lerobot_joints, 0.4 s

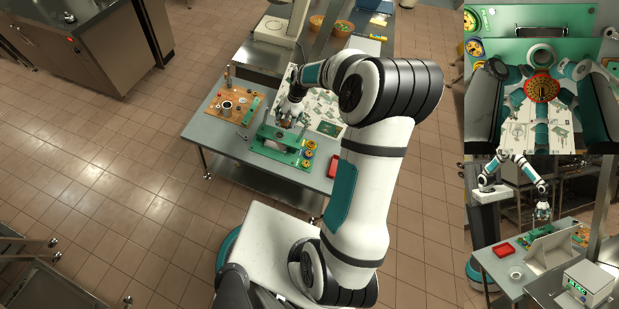R joints -21 38 93 0 50 -15, 602 210 199, 0 0 -100, 81 58 -1, 42, tips 0 -29 147, 28 -9 147, 17 24 147, -17 24 146, -28 -9 147. Torso joints 722. Base. Camera 2 215 889, 43 19 -88, 41 -91 0
{"j1.pos": -21.1, "j2.pos": 37.8, "j3.pos": 92.6, "j4.pos": 0.0, "j5.pos": 49.8, "j6.pos": -14.7, "grip.pos": 27, "thumb_x.pos": 0.0, "thumb_y.pos": -29.2, "thumb_z.pos": 146.9, "index_x.pos": 27.9, "index_y.pos": -9.1, "index_z.pos": 146.9, "middle_x.pos": 17.3, "middle_y.pos": 23.7, "middle_z.pos": 146.6, "ring_x.pos": -16.7, "ring_y.pos": 23.8, "ring_z.pos": 146.5, "little_x.pos": -27.8, "little_y.pos": -8.6, "little_z.pos": 146.8, "t1.pos": 722.2, "forward.pos": 0.0, "left.pos": 0.0, "turn_left.pos": 0.0}

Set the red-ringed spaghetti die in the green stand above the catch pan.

{"j1.pos": -21.3, "j2.pos": 42.3, "j3.pos": 93.0, "j4.pos": 0.2, "j5.pos": 44.7, "j6.pos": -14.7, "grip.pos": 17, "thumb_x.pos": 0.0, "thumb_y.pos": -19.0, "thumb_z.pos": 143.2, "index_x.pos": 14.9, "index_y.pos": -6.0, "index_z.pos": 141.4, "middle_x.pos": 10.0, "middle_y.pos": 13.2, "middle_z.pos": 141.2, "ring_x.pos": -9.1, "ring_y.pos": 13.8, "ring_z.pos": 141.5, "little_x.pos": -15.0, "little_y.pos": -5.9, "little_z.pos": 141.3, "t1.pos": 722.3, "forward.pos": 0.2, "left.pos": 0.1, "turn_left.pos": 0.0}
